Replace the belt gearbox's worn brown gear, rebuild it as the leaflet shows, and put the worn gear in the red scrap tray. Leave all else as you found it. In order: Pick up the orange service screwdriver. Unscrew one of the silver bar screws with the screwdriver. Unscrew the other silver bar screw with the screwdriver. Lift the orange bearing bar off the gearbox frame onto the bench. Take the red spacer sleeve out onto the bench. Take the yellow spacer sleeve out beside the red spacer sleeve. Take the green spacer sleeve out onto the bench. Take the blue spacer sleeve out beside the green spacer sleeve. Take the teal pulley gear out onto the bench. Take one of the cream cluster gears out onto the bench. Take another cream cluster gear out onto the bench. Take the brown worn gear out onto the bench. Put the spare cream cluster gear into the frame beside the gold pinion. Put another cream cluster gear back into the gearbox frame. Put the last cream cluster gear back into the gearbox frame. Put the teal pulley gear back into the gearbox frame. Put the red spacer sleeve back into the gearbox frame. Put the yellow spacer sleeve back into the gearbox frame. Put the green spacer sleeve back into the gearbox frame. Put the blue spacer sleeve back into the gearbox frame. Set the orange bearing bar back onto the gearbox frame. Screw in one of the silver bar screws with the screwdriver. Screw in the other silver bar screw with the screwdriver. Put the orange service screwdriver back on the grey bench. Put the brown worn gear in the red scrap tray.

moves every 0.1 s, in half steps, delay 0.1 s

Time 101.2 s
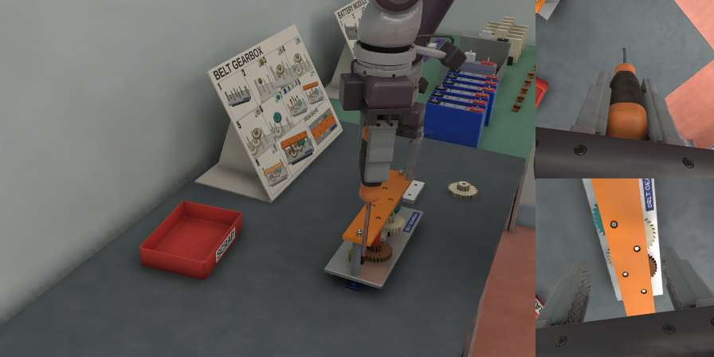C528 R560636506500600500589500455072e599520511 L537594427500600500509500400030e592496432

R496536478
R492544476
R494544477
R497540486
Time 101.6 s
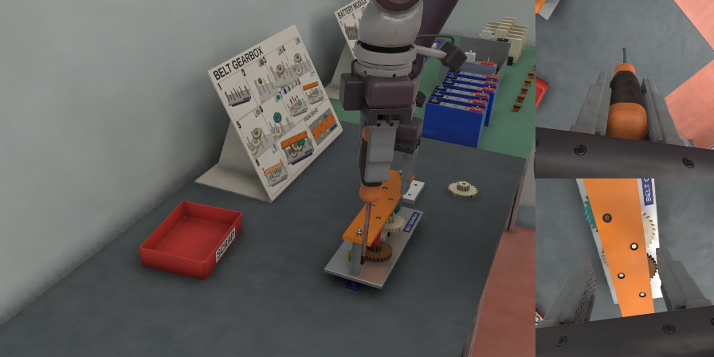C528 R559643503501600500589499455062e595526508 L537594427500600500509500400030e592496432

R501532496
R503518499
hold
hold
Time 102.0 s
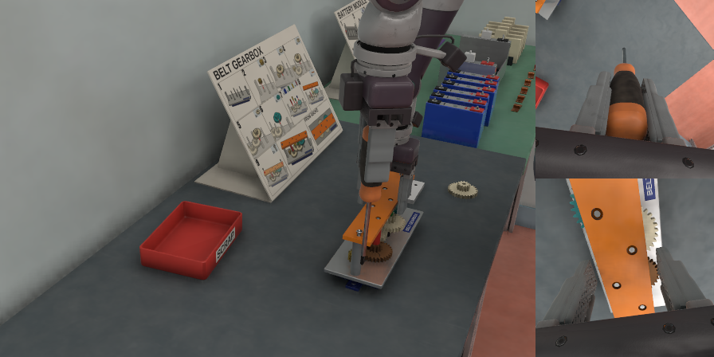C528 R558650501501600500589499455062e592532507 L537594427500600500509500400030e592496432

hold
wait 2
R503498502
hold
hold
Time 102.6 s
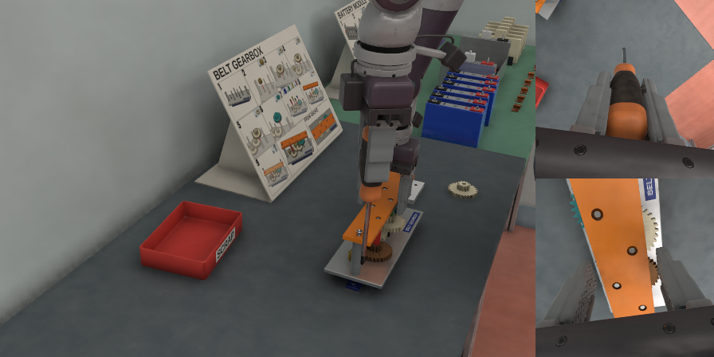C528 R558650501500600500589500455062e592532507 L537594427500600500509500400030e592496432

hold
R502498501499498502460
R502498501499498502460
R503498502500500500460
R503498502500500500490
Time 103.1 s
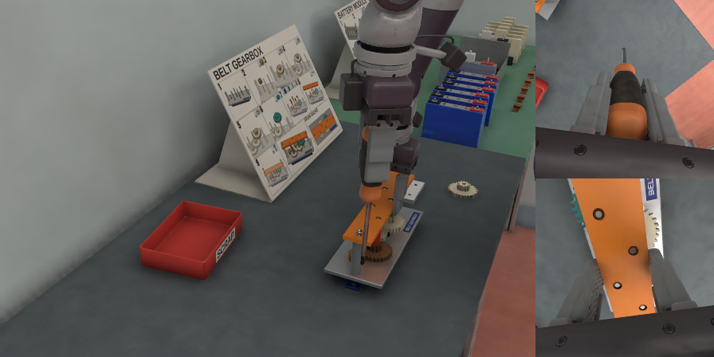C528 R558650501500600500589500455048e592531507 L537594427500600500509500400030e592496432

R503496502500500500490
R503492499500500500490
R503488499
R502486501
R503486502
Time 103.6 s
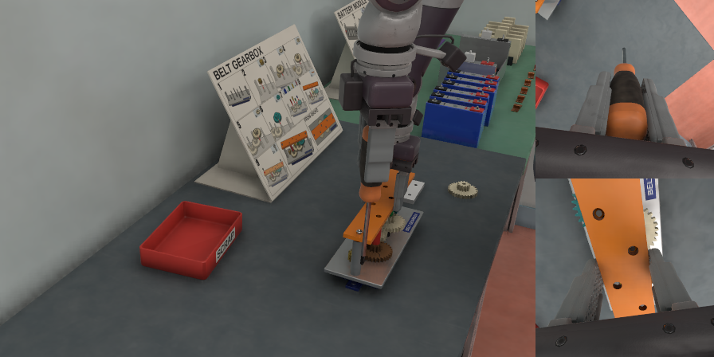C528 R558649501500600500589500455048e592531507 L537594427500600500509500400030e592496432

R503486502
R503484499
R503484499
R502488501
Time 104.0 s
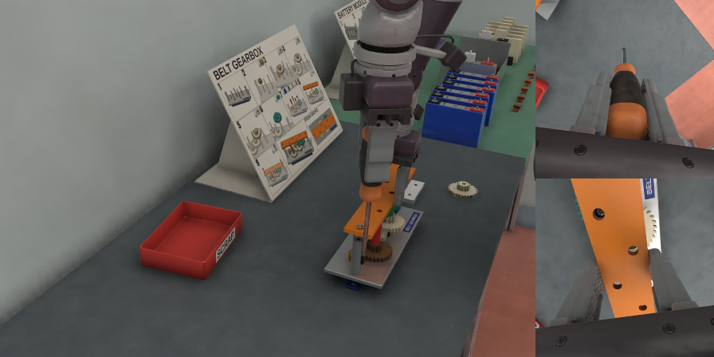C528 R558646501500600500589500455048e593529507 L537594427500600500509500400030e592496432

hold
hold
hold
R479494513
R454490525
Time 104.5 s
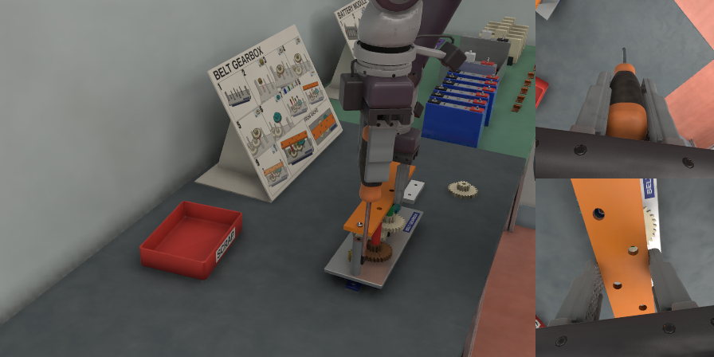C528 R558645501500600500589500455048e594528507 L537594427500600500509500400030e592496432

R441490533
R435490536502502501500
R435502536
R441520533
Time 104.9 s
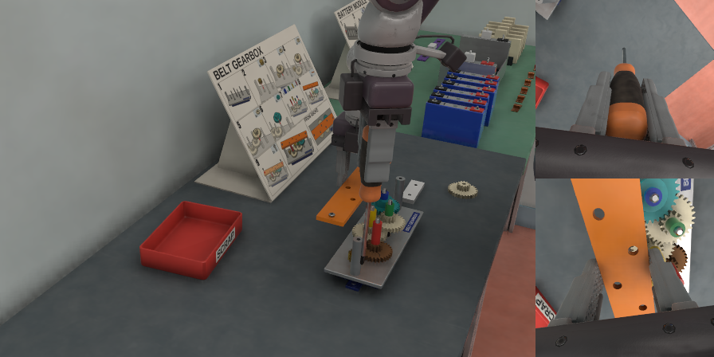C528 R545644507501600500589499455048e589533512 L537594427500600500509500400030e592496432

R458544522
R477564513
R491574506
R501576503
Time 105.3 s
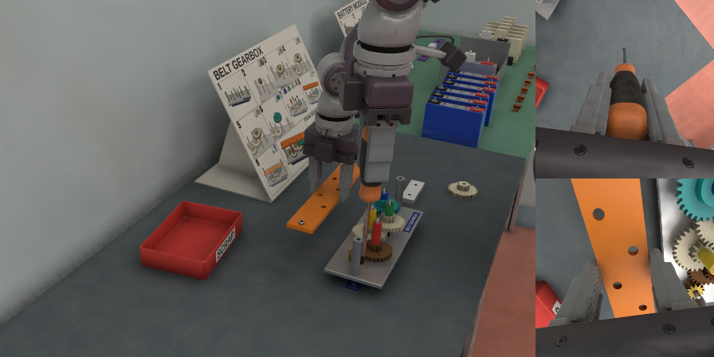C528 R535654512501600500589499455048e583546515 L537594427500600500509500400030e593496432

R504572501
R504566501
R503548499
R503528499
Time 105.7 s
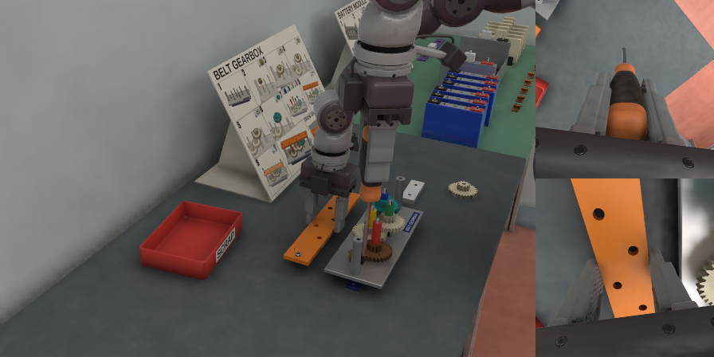C528 R535670513501600500589500455048e580560515 L537594427500600500509500400030e593495432

R503512499
hold
hold
hold
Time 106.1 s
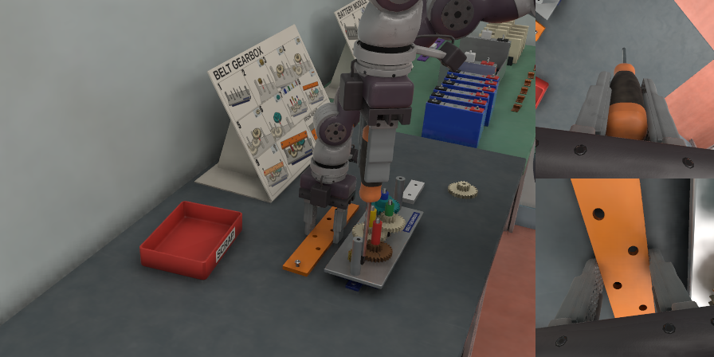C528 R535675513500600500589500455048e579563515 L537594427500600500509500400030e593495432

hold
R504498501500498500514
hold
hold
hold
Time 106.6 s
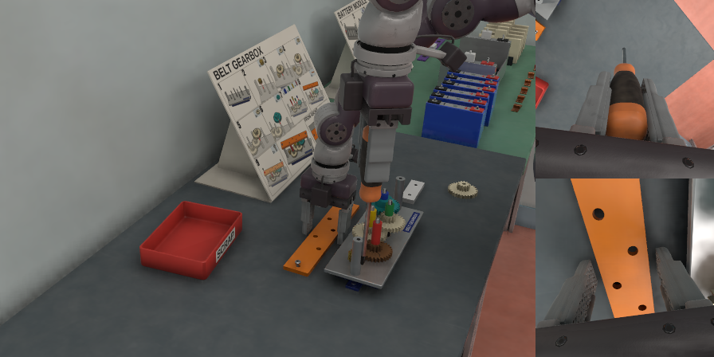C528 R535675512500600500589500455062e579563515 L537594427500600500509500400030e592496432

R502482501
R502450501
R503422499
R504404501
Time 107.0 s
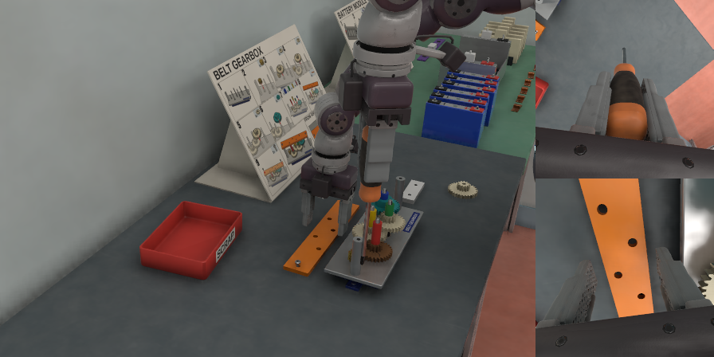C528 R535667513500600500589500455062e580559515 L537594427500600500509500400030e592496432

R511400491
R525406474
R541430453
R555460433
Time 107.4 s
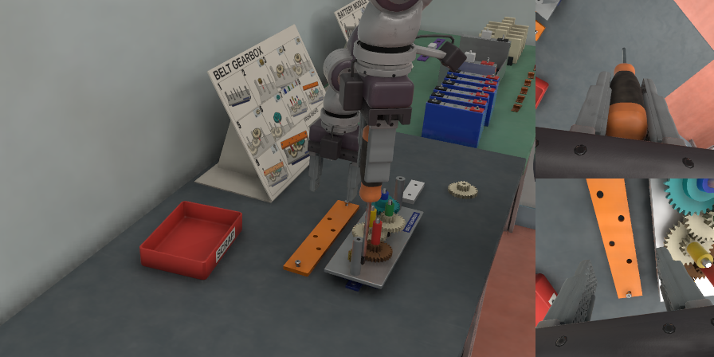C528 R538647508499600500589501455062e585540513 L537594427500600500509500400030e592496432

R564482420
R569494416
R559510431
R538530458
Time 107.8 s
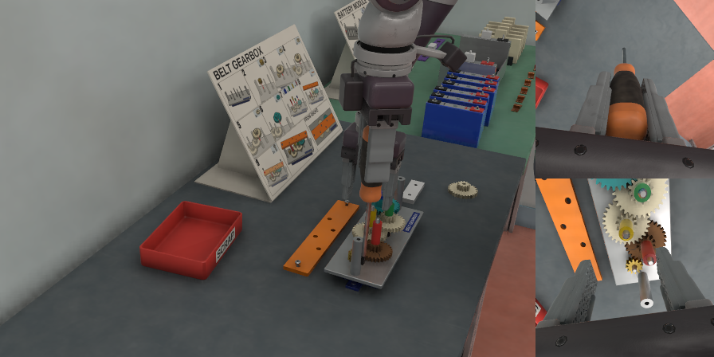C528 R551644491499600500589501455062e592531503 L537594427500600500509500400030e592496432

R521544480
R507548493
R503536499
R502516501
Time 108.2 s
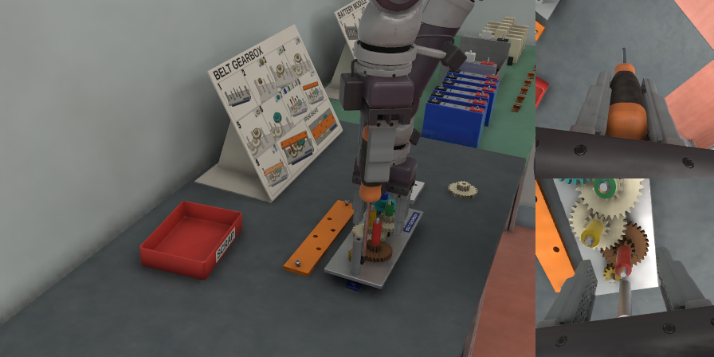C528 R555654487500600500589500455062e591537498 L537594427500600500509500400030e592496432

R504502501
hold
hold
R502498501500500500460
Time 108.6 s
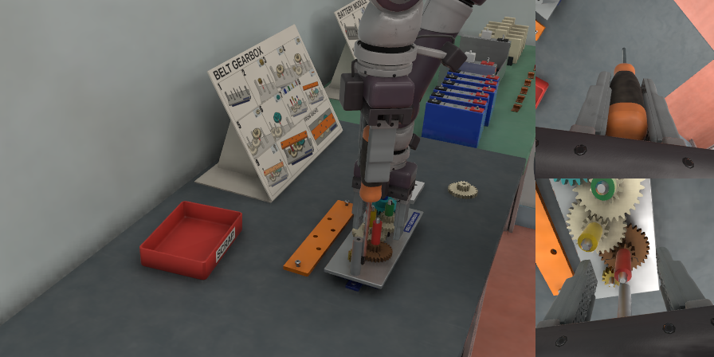C528 R555655487500600500589500455062e590538498 L537594427500600500509500400030e592496432

R502498501500500500460
R502498501500500500460
hold
R504498501
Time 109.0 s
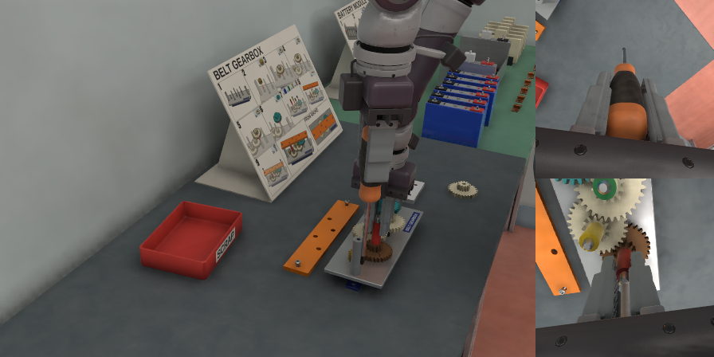C528 R555655487500600500589500455015e590538498 L537594427500600500509500400030e592496432

hold
R504482501
R504454501
R505430496
R508418488
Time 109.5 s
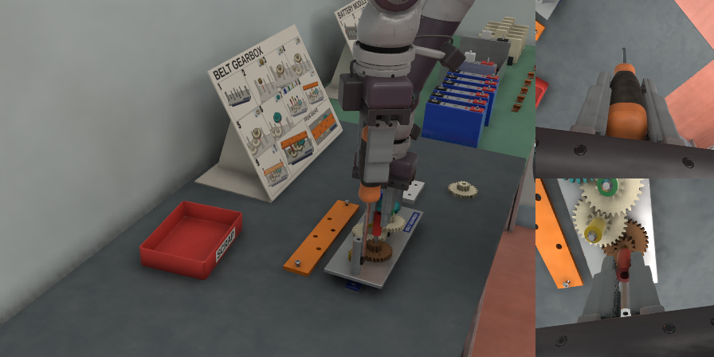C528 R555648487500600500589500455015e592534499 L537594427500600500509500400030e592496432

R515432464
R526466430
R527492410
R528500405
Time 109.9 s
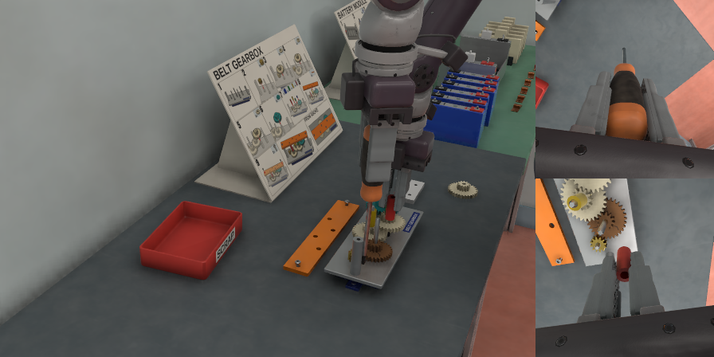C528 R558637477500600501589500455015e598526495 L537594427500600500509500400030e593496432

R526514411
R524538422
R518562445
R510582471
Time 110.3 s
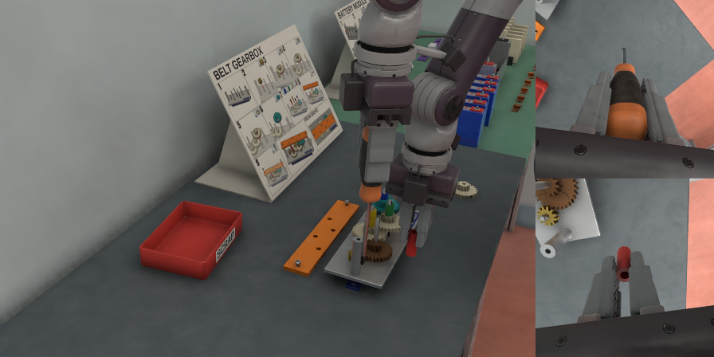C528 R563643458500600501589500455015e601531483 L537594427500600500509500400030e592496432

R504592491
R501592498
R502576501
R502550501
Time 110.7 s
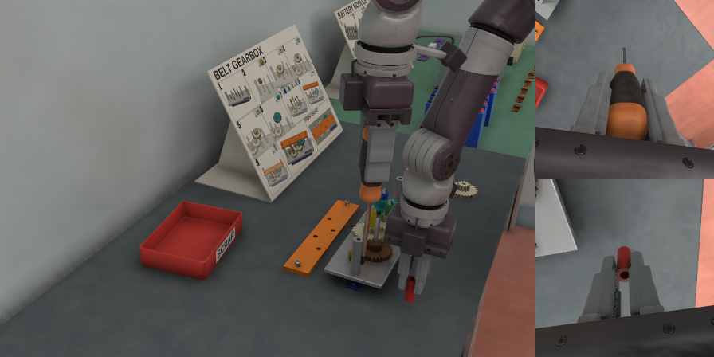C528 R564663456501600501589500455015e597546478 L537594427500600500509500400030e592496432

R502528501
R503512502
hold
hold
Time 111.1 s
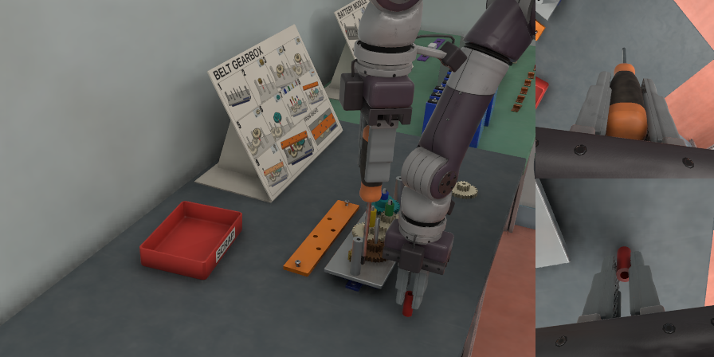C528 R564668456500600500589500455015e595552477 L537594427500600500509500400030e592496432

R502500501500502500516 L502498501
hold
hold
hold
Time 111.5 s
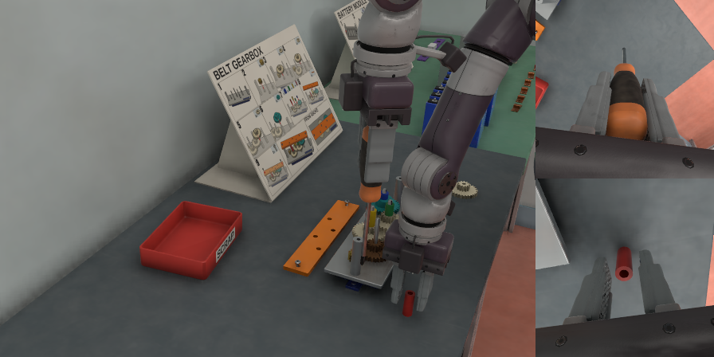C528 R564669456500600500589500454031e595552477 L537594427500600500509500400030e592496432

R504482501
R504454501
R503428502
R502412504
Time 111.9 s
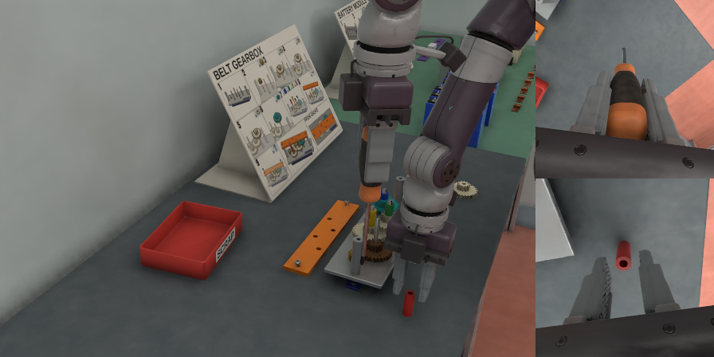C528 R564662456500600500589500455031e596548477 L537594427500600500509500400030e592496432

R497414522
R490428551
R484454576
R482480591
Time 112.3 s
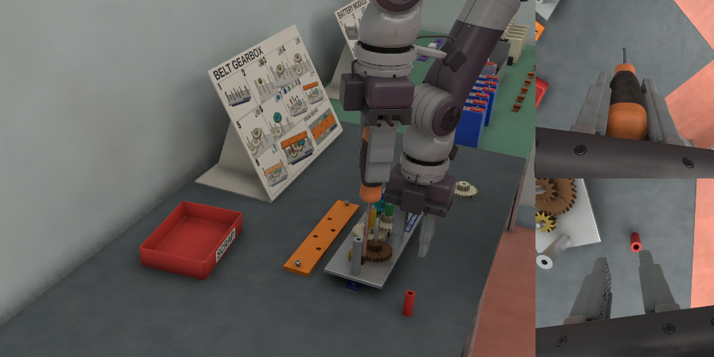C528 R562645463499600500589501455031e599533483 L537594427500600501509500400030e592496432

R480494597
R480498597
R480498597
R480500597
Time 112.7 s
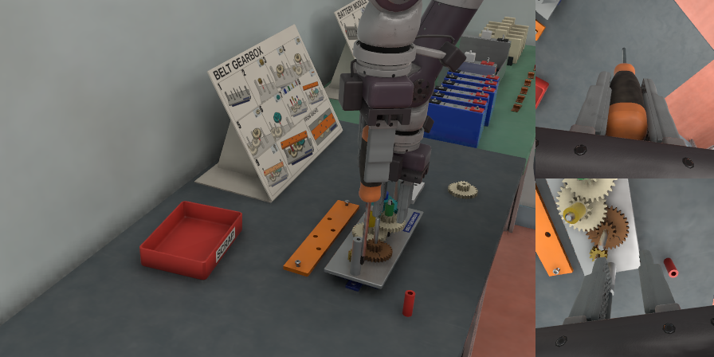C528 R557644484500600499589500455031e596530496 L537594427500600500509500400030e592496432

R485512579
R493532546
R498542518
R501546506
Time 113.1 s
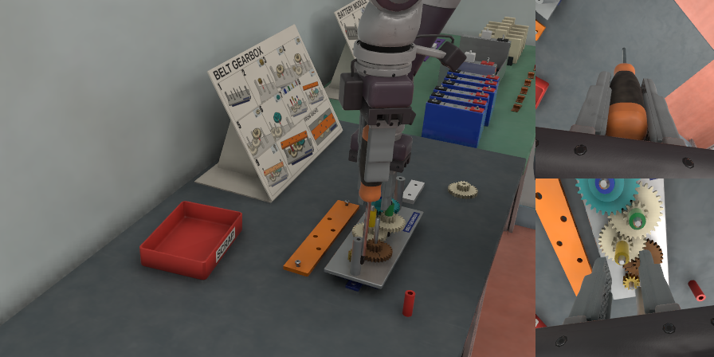C528 R554649498500600499589499455031e592532505 L537594427500600500509500400030e592496432

R503534502
R503514502
hold
hold
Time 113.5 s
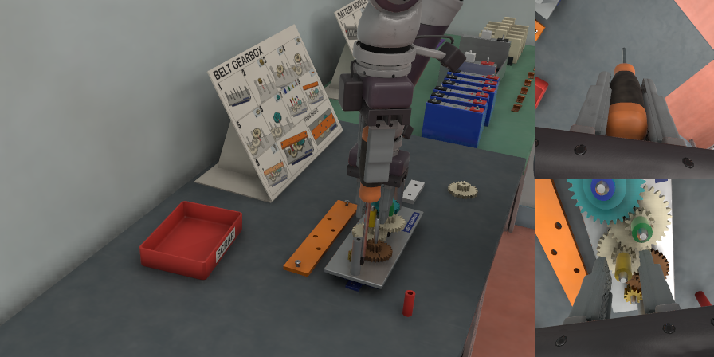C528 R554655498500600500589500455031e590537505 L537594427500600500509500400030e592496432

hold
R503498499500500500469
hold
hold
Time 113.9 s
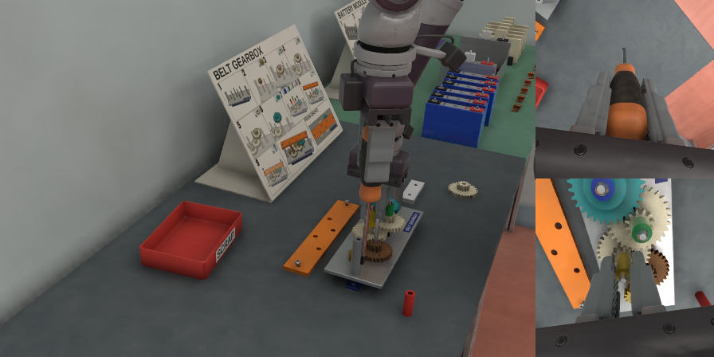C528 R554655498500600500589500455014e590537505 L537594427500600500509500400030e592496432

hold
R504482501
R504452501
R506434487
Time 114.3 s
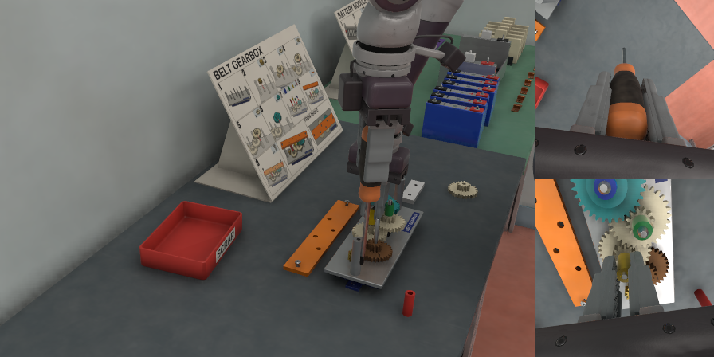C528 R554652498500600500589500455014e590536505 L536594427500600500509500400030e592496432

R508434467
R512450436
R513474410
R512494397
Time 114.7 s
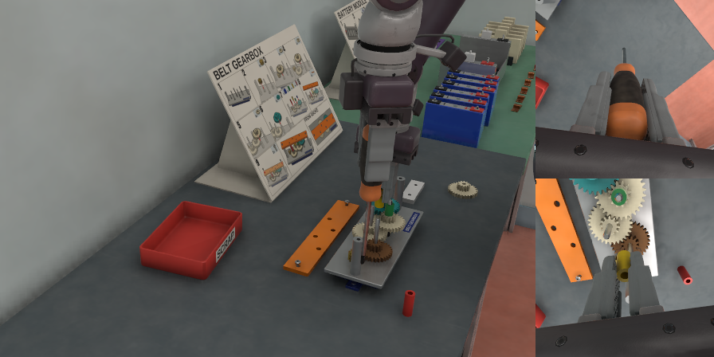C528 R555640488500600500589500454014e596527502 L537594427500600500509500400030e592496432

R511500399
R511500401
R514500398
R514510401
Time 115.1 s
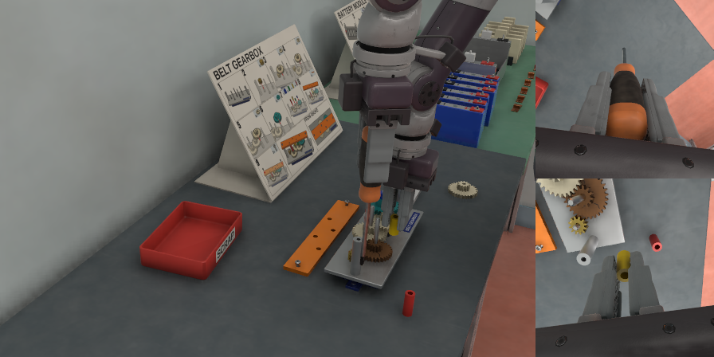C528 R557640466500600501589500454014e598530489 L536594427500600500509500400030e592496432

R512530407
R509556429
R505580460
R503594485
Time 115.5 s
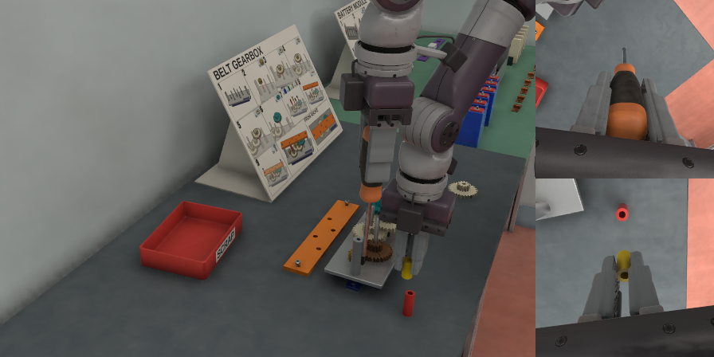C528 R559649448501600501589500455014e599540477 L537594427500600500509500400030e592496432

R502598497
R502582501498498503500
R503558502
R502532501499500502500
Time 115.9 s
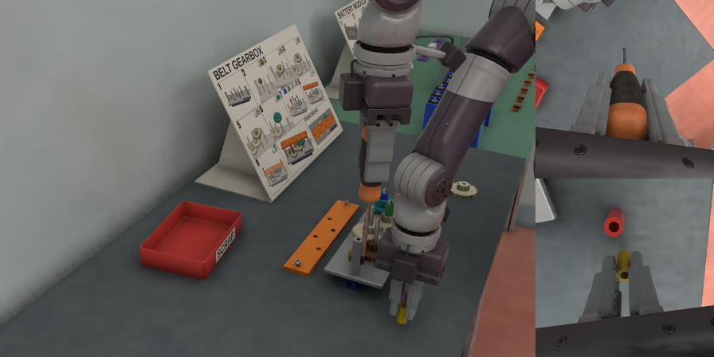C528 R559668447500600501589500455014e596556473 L537594427500600500509500400030e592496432

R502512501
hold
hold
R503500502500500500517
